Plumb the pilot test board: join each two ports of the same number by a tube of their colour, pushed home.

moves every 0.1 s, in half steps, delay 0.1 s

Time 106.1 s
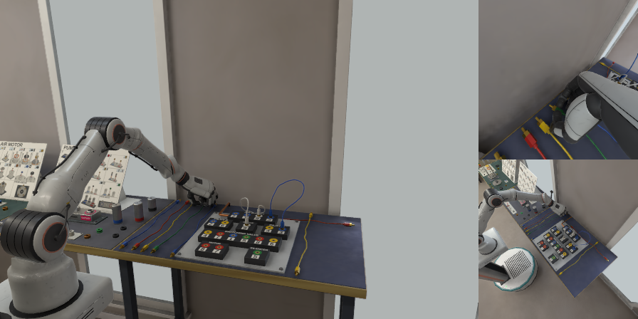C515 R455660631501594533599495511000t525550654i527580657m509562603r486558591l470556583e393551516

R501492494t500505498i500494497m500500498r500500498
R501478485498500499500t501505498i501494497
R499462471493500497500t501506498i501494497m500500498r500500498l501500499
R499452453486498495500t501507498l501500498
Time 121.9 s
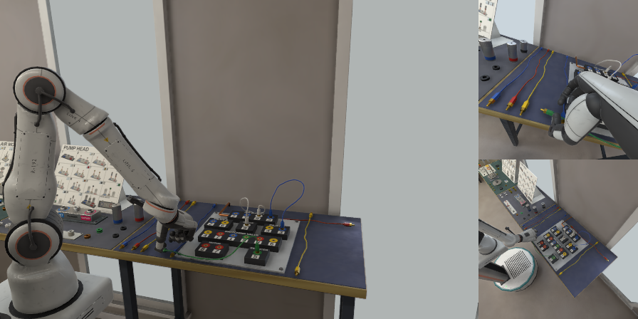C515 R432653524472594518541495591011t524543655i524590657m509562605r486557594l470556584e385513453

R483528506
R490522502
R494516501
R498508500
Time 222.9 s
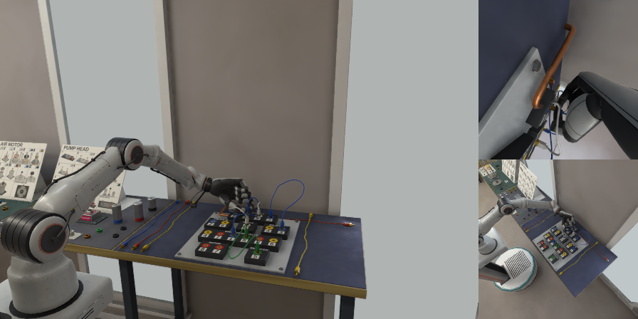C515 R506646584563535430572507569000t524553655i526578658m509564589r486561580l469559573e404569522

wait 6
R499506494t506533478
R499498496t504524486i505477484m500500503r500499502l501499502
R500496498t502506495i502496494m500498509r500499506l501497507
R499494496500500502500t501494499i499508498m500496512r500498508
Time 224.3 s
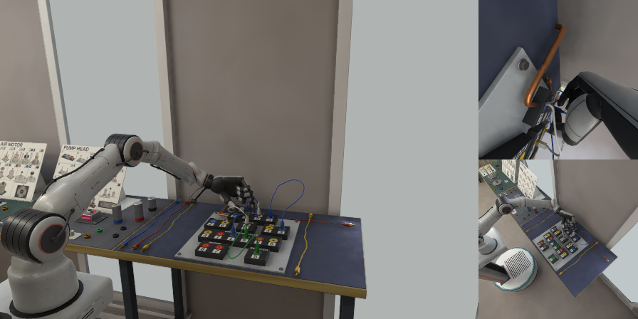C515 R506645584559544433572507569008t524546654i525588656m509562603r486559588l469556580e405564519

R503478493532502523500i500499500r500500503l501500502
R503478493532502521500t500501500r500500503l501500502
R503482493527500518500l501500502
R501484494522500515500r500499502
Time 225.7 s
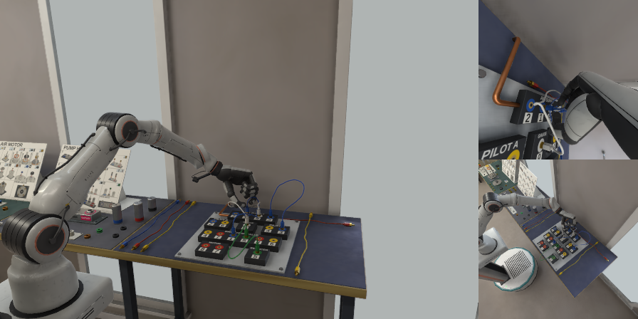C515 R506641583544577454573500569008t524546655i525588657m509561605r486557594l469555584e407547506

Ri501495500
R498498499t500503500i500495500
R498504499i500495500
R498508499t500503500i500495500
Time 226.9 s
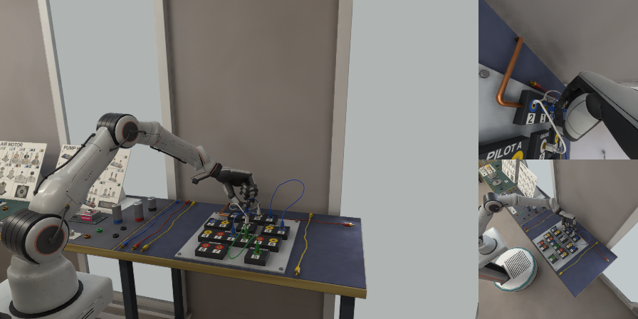C515 R506643583545577454573499569000t523557653i526577657m509562603r486557592l470556583e407547507

R496526491m500500496r500500496l501501496
R493530489m500500496r500500496
R491536490t506527483i507470478m500500496r500500496l501501497
R493538489m500500496r499501496l500501497
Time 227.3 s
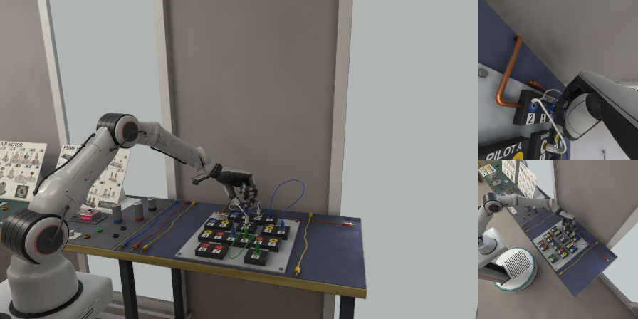C515 R506643583545577455573498569000t524560651i526575656m509563599r486557587l470557578e407547507

R493538489m500500496r499501496l500501497
Rm500500496r500501496l500501497
Rm500500496r500501496l500501497
Rm500500496
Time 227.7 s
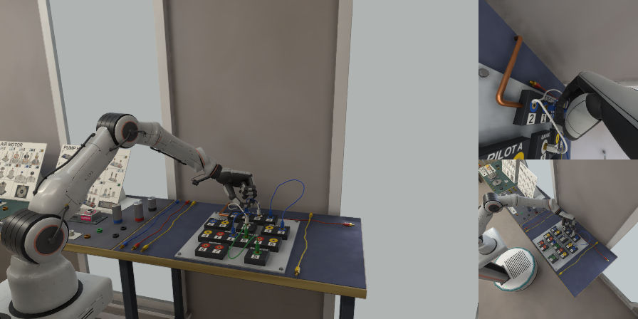C515 R506644583545577455573497569000t524560651i527576656m509564594r486558582l470558574e407547507

Rm500500496r499502498
hold
Rr499502499
hold
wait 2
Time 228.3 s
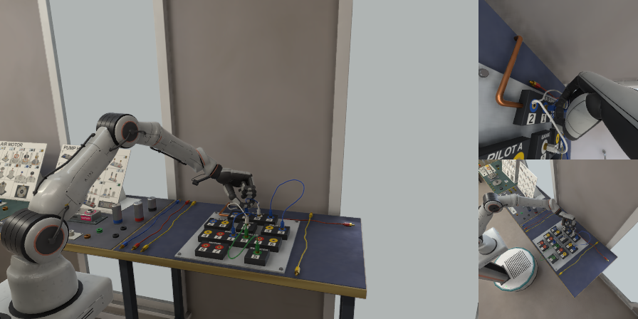C515 R506644583545577455573497569000t524560651i527576656m509564590r485560580l469559572e407547507

R495542489
R499546488
R497544488
R493538489
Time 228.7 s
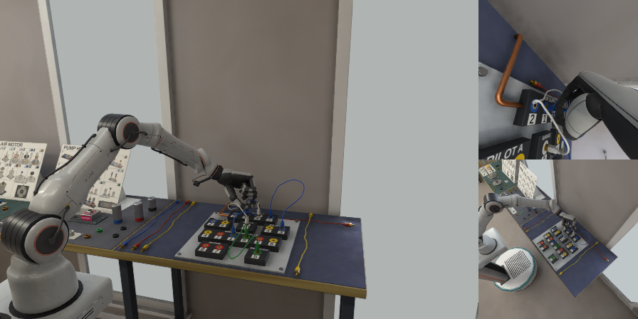C515 R507645582545577455573498569000t524561650i527576655m509564590r485560580l469559572e407548507

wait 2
R496524493t505522487i506473481m500500501r500500501l500500501
R497510495t503507496i503488492m500501504r500499502l502497503
R499502496t500489502i499507499m500496510r500498507l501499506
R499498496t500483505i498514501m500496513r500497512l501498507
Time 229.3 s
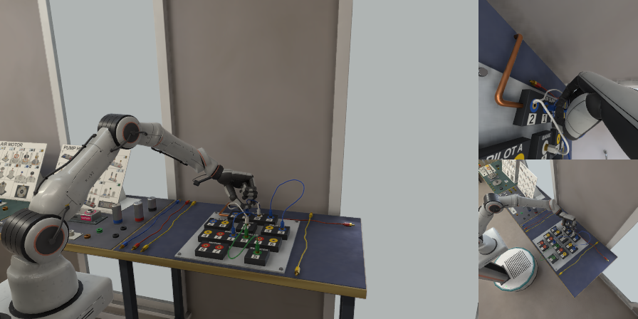C515 R507644582544577455573498569000t525560651i527576656m509564591r485560581l469558574e407548507

R500498498t499483505i497515501m499498513l500499505
R500494498t499486504i497511501m499500507r500499507
R493478504500500500500t500496500i498506500m499502507l500500502
R487456513504502501500t500501499l501500502
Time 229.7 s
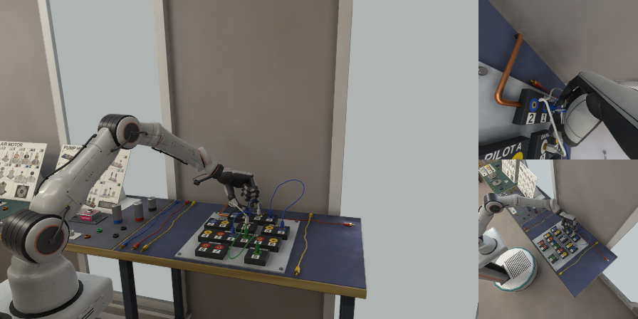C515 R507644582544577454573500569013t524542655i525591656m509561605r486557593l469556581e407548507

R484430518510506506500i499500500m500502502l501500502
R485418516512508509500t500502500i500497500m500500498l501500502
R490444509510504506500i501495500m500500497
R496480501l500499502
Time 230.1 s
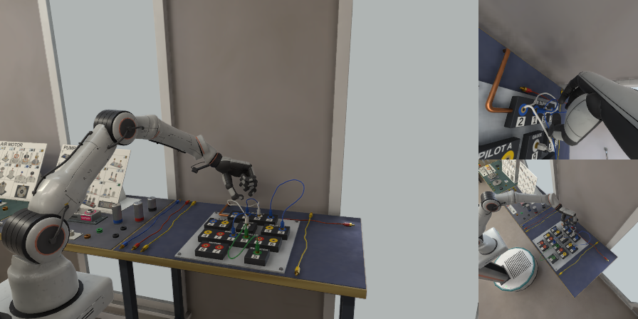C515 R504631586540581457575498566014t524543654i524594657m508562608r486557594l470556583e405544505

Rm500500499
R500500498
Rl501500500
hold
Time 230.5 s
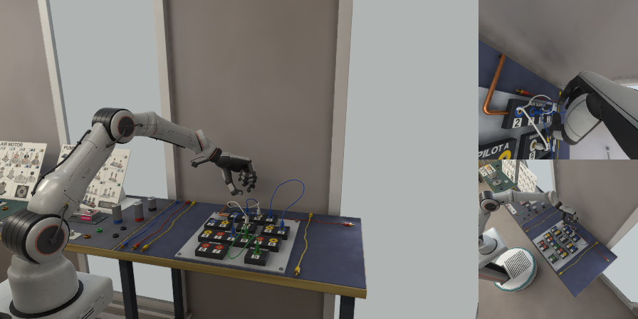C515 R504629586539582458575498566011t524543655i525590657m509561606r486557594l469555585e405543504

hold
hold
hold
hold
R493456504514506507500
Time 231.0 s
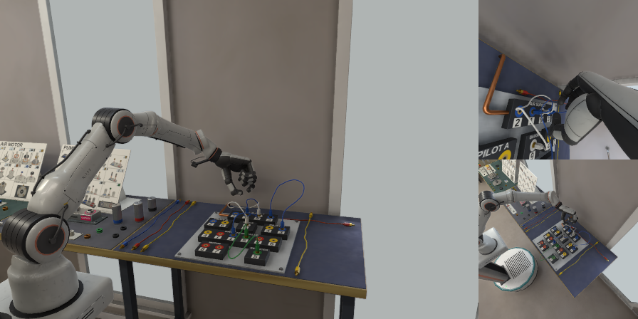C515 R504629586539582458575498566011t524543655i525590657m509561606r486557594l470555585e405543504

R486416511527512512500
R473404525532514513500
R455432537528514516500
R435472548526514514500
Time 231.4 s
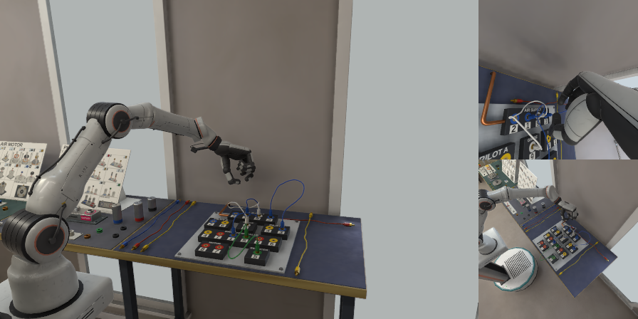C515 R500616590531590469580493560011t524543655i525590657m509561606r486557594l470555585e403538500

R426512550524514513500
R420542545524514513500
R423552541526514514500
R426556536526512514500
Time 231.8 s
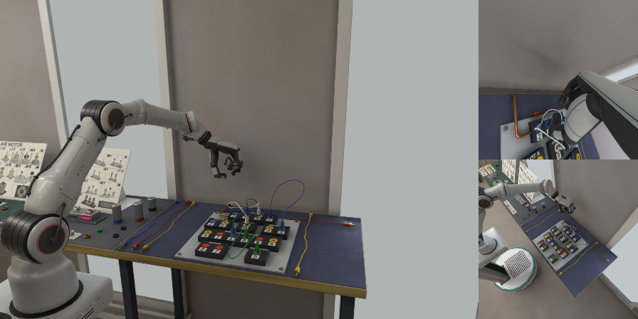C515 R485617602519597485586491550011t524543655i525590657m509561606r486557594l470555585e398537501

R426558534526512514500
R424558534526512516500
R424556534526512516500
R422554537526514516500
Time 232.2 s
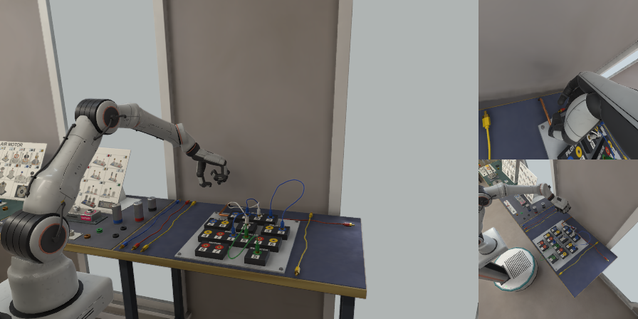C515 R468630611508600503592492539011t524543655i525590657m509561606r486557594l470555585e394536502

R424550536526512516500
R424548536525510517500
R432544533522510515500
R448542525517508512500
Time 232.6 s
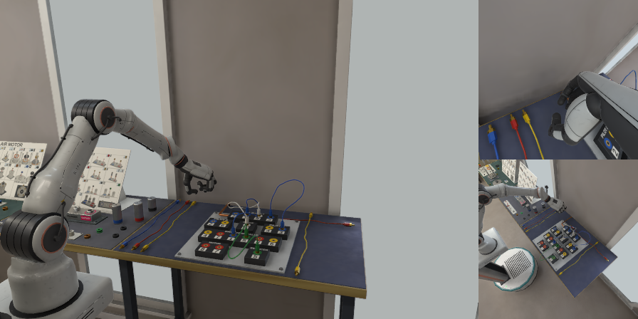C515 R451641620497597522596496529011t524543655i525590657m509561606r486557594l470555585e390536504

R465536516512504509500
R483520506507502504500
hold
hold
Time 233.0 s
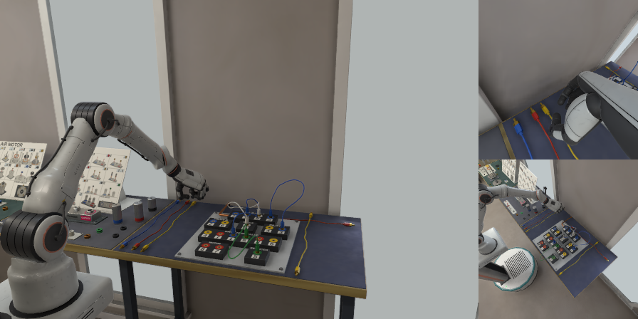C515 R442649625492595532597500525011t524543655i525590657m509561606r486557594l470555585e389538507

R501498498
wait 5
R501498498
hold
hold
hold
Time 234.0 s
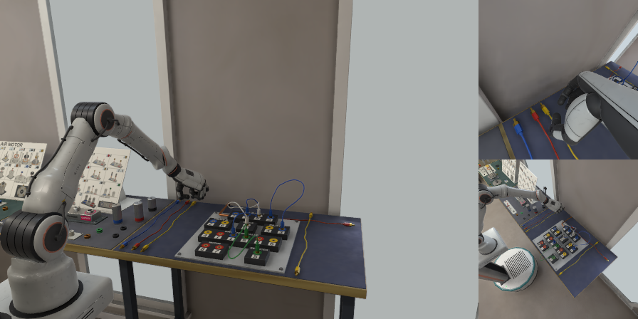C515 R442649625492595532597500525011t524543655i525590657m509561606r486557594l470555585e389538507

R500506508
R499516521
R497524530
R496526528
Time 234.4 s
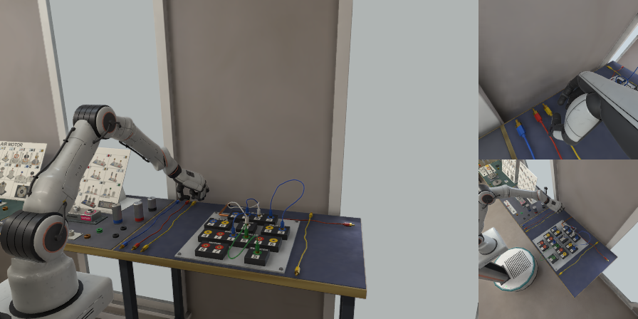C515 R442652628492595531597500525011t524543655i525590657m509561606r486557594l470555585e389541509

R497526523
R500526516
R500522508
R499516502
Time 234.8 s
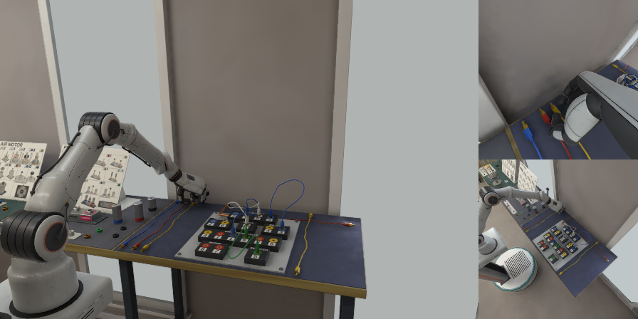C515 R442658633492595531597500525011t524543655i525590657m509561606r486557594l470555585e390547514

hold
R500500500
hold
hold
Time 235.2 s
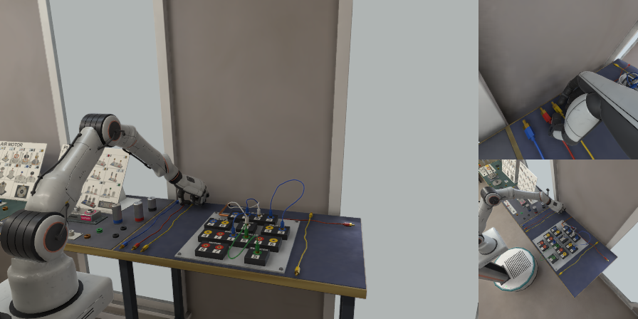C515 R442659634492595532597500525011t524544655i525590657m509561606r486557594l470555585e390548515

hold
Rt500502500i500497500
Rt500505500i500495500
Ri500495500
Ri500495500
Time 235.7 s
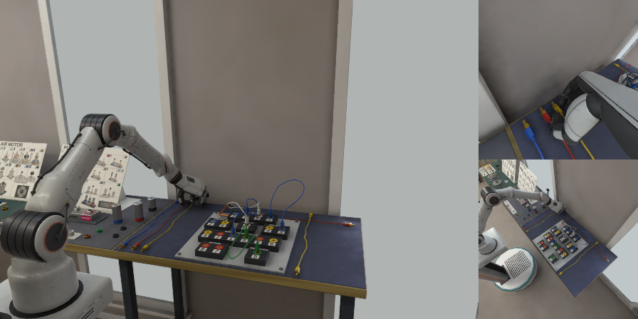C515 R442659634492594532597500525008t524545655i525588657m509561606r486557594l470555585e390548515

Rt500502500i501495500
Rt500502500i501494500
Rt500503500i501494500
Rt501504498i501494497m500501499r500500499
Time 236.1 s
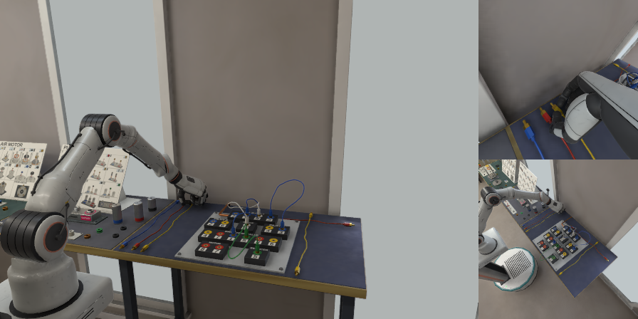C515 R442659634492595532597500525002t524549655i526582657m509561605r486557594l470555585e390548515

Rt502517491i503483489m500500496r500501496l500501497
Rt504528484i505474481m500500495r500500496l501500496
Rt505531481i507472480m500500495r500500496l501501496
Rt505533480i507471479m500500495r500500496l501501496
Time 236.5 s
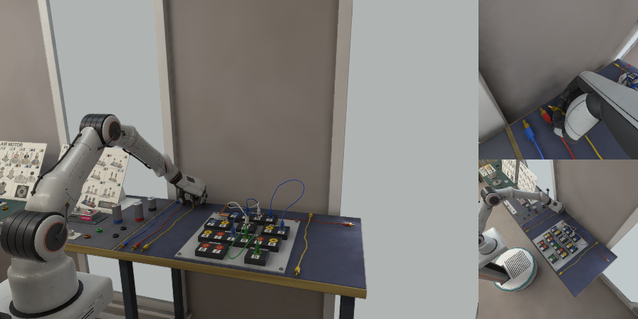C515 R442659634492595532597500525000t524551654i526578655m509562602r486557591l470556582e390548515

Rt504529483i505474482m500500496r500500496
Rt503525486i505477485m500500496r500501496l501501497
Rt503521489i504480488m500500496r500501496l500501497
R501496496t502517491i503484491m500500496r500501496l500501497
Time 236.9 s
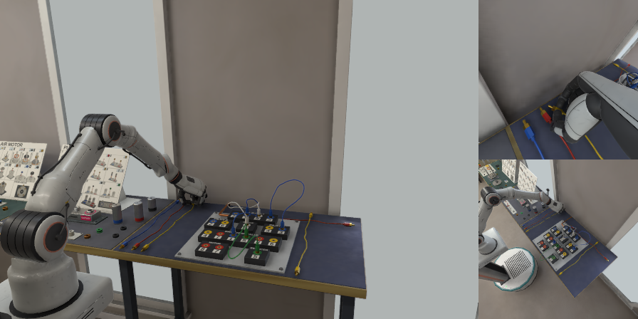C515 R442659634492595532597500525000t525552654i527578656m509562596r486557586l470557578e390548515

R502482491498500500500t502512493i502488493m500500496r500501496l500501497
R506468482495498497500t502510495i502490495m500501496r500501496l500501497
R515454466486496493500m500501497l500501497
R522448452477492489500t501509495i502491495m500502498r499502498l500501498
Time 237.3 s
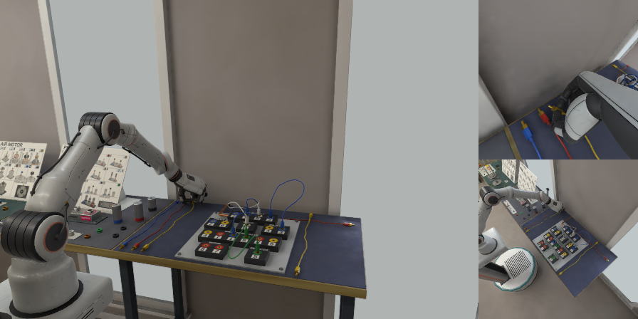C515 R442656632493595530597499525000t524552654i526578656m509562591r486558581l469559574e390546513

R527446442472490486500t501510495
R530450435467490483500t501511495i502489494r499502499
R530454435465490482500t501513494i502488493
R528454436465490482500t502514493i503487492
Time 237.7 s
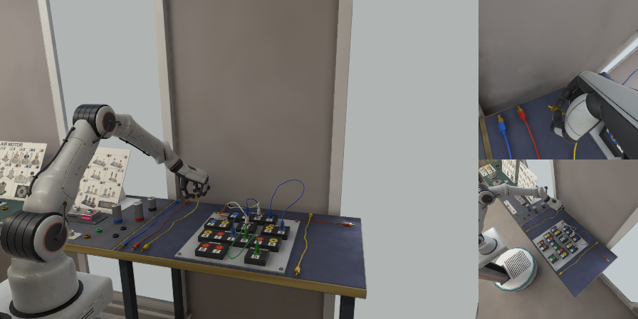C515 R448646619502599511595495532000t524552654i526578656m509564589r486560579l469560572e389540508

R530452435465490482500t502515492i503485491r500501500
R531450433463490482500t502516492
R530448435465490484500
R530444435463490484500t502515492
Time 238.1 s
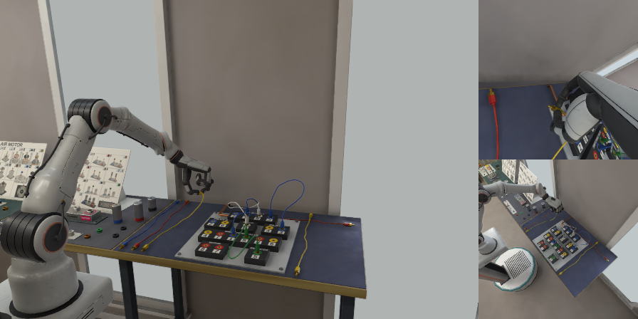C515 R456635604515598487591492541000t525552654i528578656m509564589r486561579l469560572e388535504

R531440433463490482500
R531440433463490482500
R533442433465490484500
R537446432463488482500
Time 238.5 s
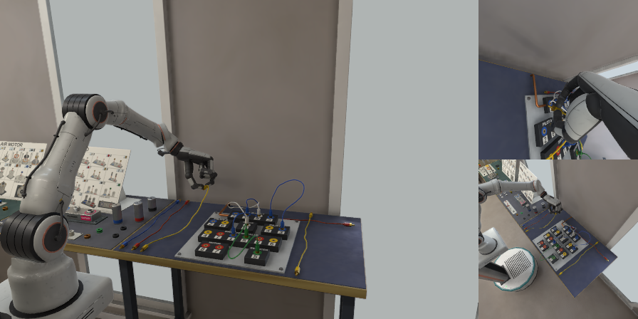C515 R463623589528589465586492550000t525552654i528578656m509564589r486561579l469560572e387531499

R543458430463490482500
R546476434465490484500
R547512446465490484500
R541544464465490484500
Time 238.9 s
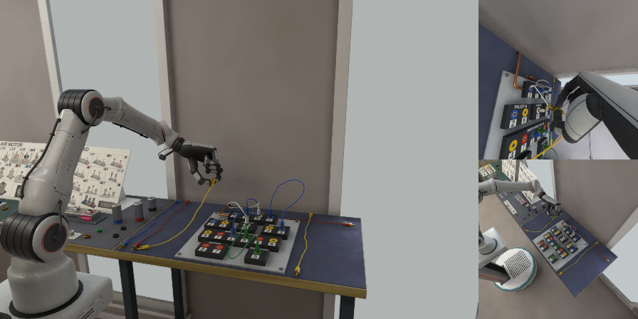C515 R473613574542573446581496558000t525552654i528578656m509564589r486561579l469560572e387528495

R530566479463490484500
R523572484465490482500
R520578487469488483500
R518578488474488486500
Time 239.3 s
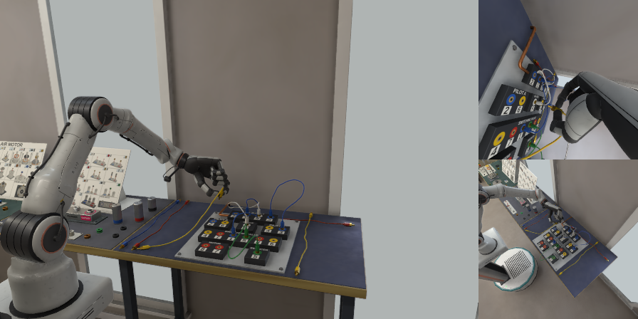C515 R481624568554552433577503564000t525552654i528578656m509564589r486561579l469560572e390535503

R512568489483492490500
R508550492490496494500
R503524495t502516492i501484491
R501508496500498500500
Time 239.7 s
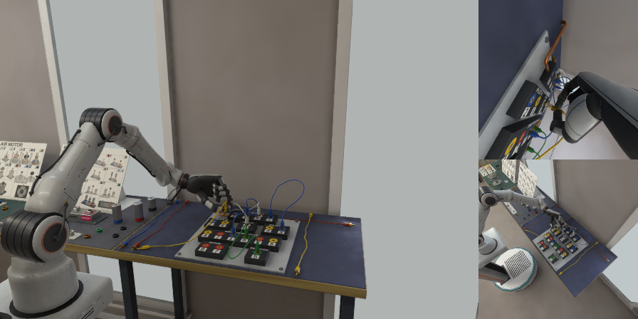C515 R484638566561537430573507568000t525552654i528578656m509564589r486561579l469560572e393544510

hold
Rt502513494i501487493
Rt501508497i500492496m500500499r500501499
hold
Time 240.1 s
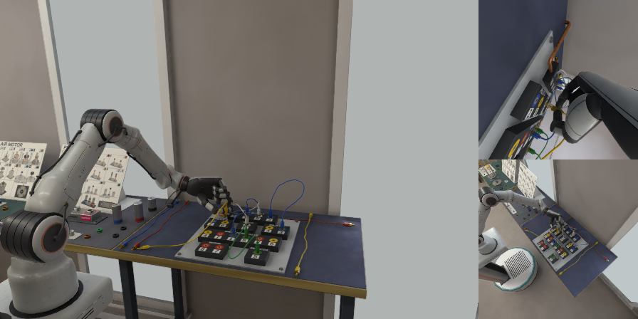C515 R484639565562537431573507568000t524552654i527578657m509564589r486561579l469560572e393544511

hold
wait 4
R500500500
R498510500
R497522503498500500500
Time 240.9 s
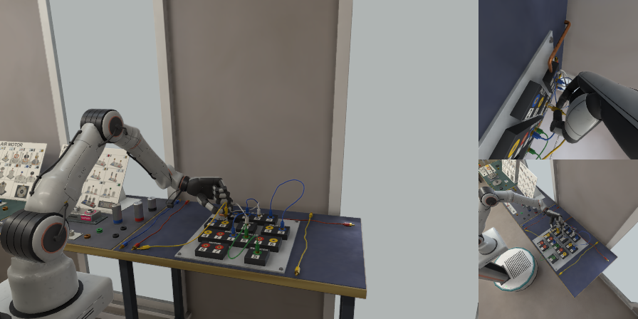C515 R484639565562537431573507568000t524552655i526578657m509564588r486562579l469560572e393544511

R496522501
R498514500
R498510499
R498510499
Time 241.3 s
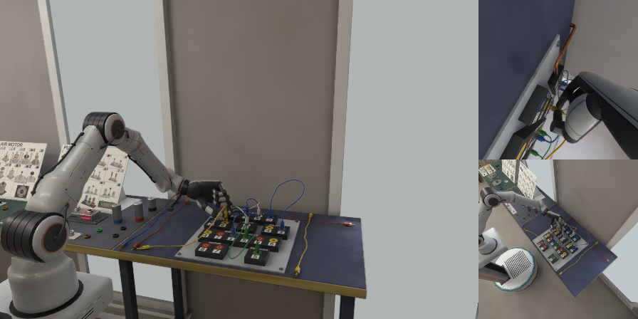C515 R484644566562536430573507568000t524552655i526578657m509564588r486562579l469560572e394547513

R500508498
R500504498
Rt502509496i502491495m500500501r499500500
Rt502511495i502489494
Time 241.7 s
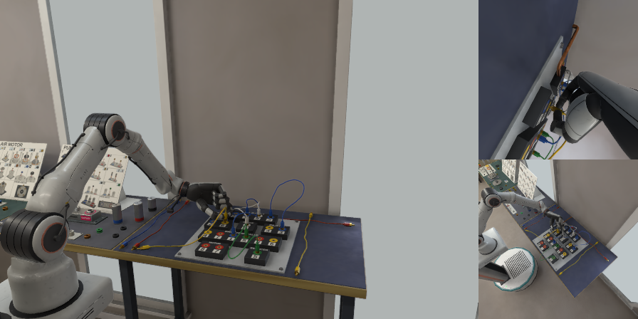C515 R483645566562536430573507568000t524552655i526578657m509564588r486562579l469560572e394548513

R500502498t502513494i502488493
Rt503514493i503486492
Rt503519490i504482489m500500501r500500501l501500501
R497504497t505529483i506473481m500500502r500499501l501499502
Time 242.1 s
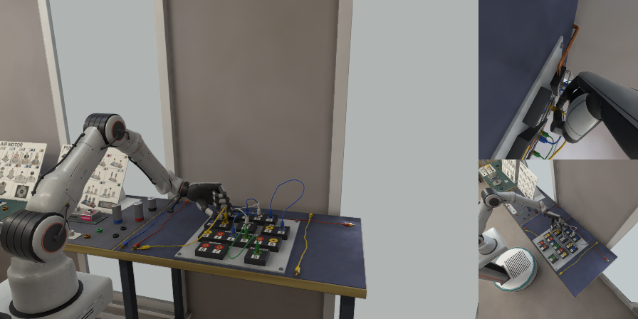C515 R484645566562536430573507568000t524552655i526578657m509564589r485561579l469560572e394548513

R497508497t506534479i507469477m500500501l501499501
R497512495
R497514495i507468476m500500499r500501499
R496518493t506534478
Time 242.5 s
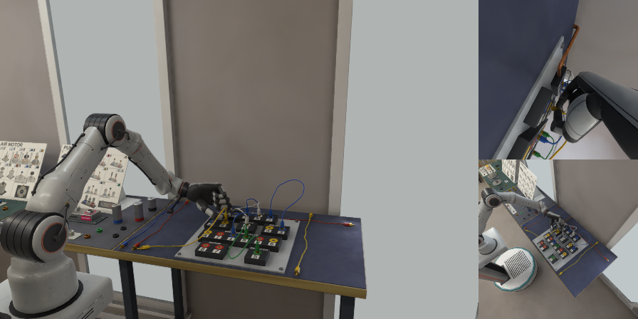C515 R483646566562536430572507569000t523553655i526579657m509564590r485560580l469559573e394548514

R496518493i508467475l500501499
hold
hold
R496514493
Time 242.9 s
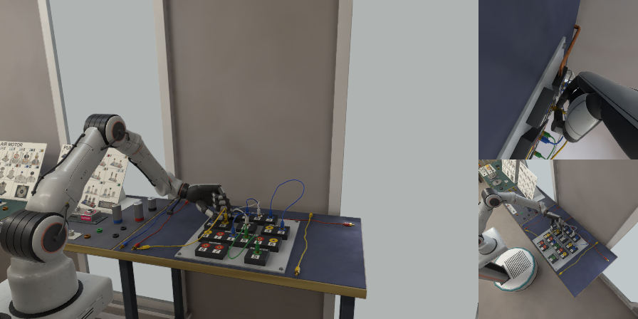C515 R483647566562536431572507569000t523554655i526579658m509564589r486561580l468560572e394548514

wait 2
R499506496t507533479i508467476
R500500498t505524485i505475483m500500503r500499502l501499502
R500498498498500500500t503507495i502493494m500500506r500498504l502497508
R500496498500500502500t501494499i499507498m500499513r500497512l501498508
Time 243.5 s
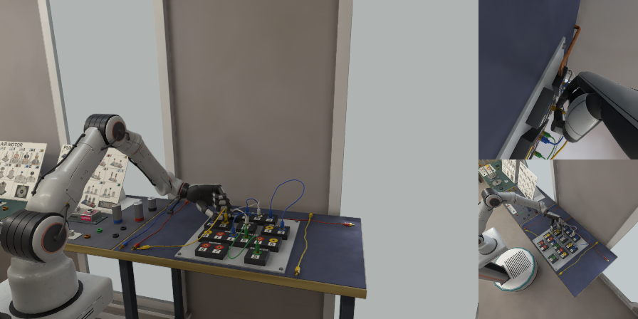C515 R483647566562536430573507568000t523553655i526579658m509564591r486561581l469559573e394548514

R499492496512500509500t501492500i498509499m500500509r500497510l501497509
R501486496525502517500t501492501i498510500m500500503
R503480493530502522500t500496501i499504501m500500503r500500503l501499504
R503480493530502522500r500500502
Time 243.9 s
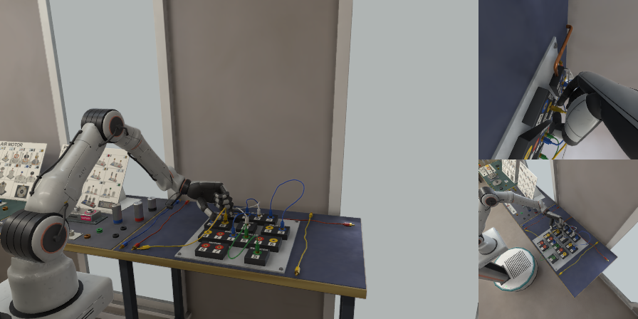C515 R483646566558549435572505569009t524546655i525589656m509563600r486557592l470555583e394544510

R504478493532502521500t500501500
R504478493532502523500i500499500m500500502
R504480493527500520500m500499502
R503484495522500515500
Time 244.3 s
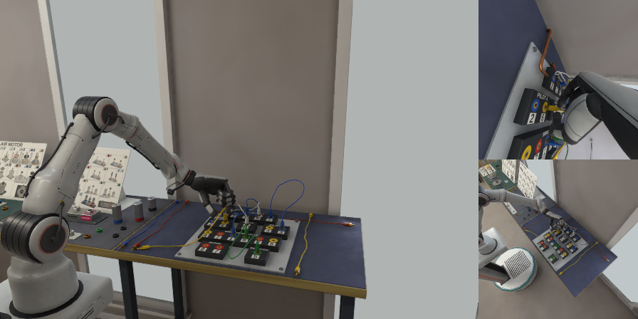C515 R484643565548571448573502569008t524546655i525588657m509562604r486557594l470555585e395534499

R501488496514502509500
R499490496507502504500
hold
hold
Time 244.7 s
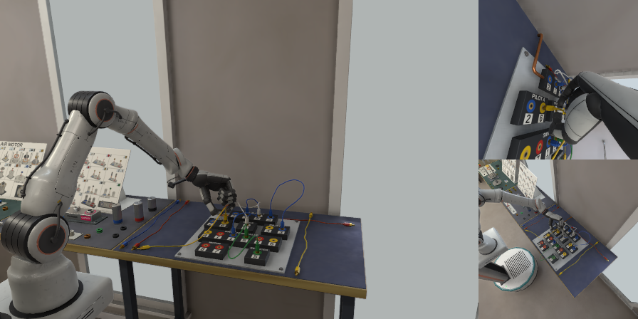C515 R484641565543578454573500568007t524546655i525588657m509561605r486557594l470555585e394530494

hold
R500496500t500504500i501495500
R500494498
R500494498t500504500i501494500
R500498498t500503500i500494500
R500502498i500495500
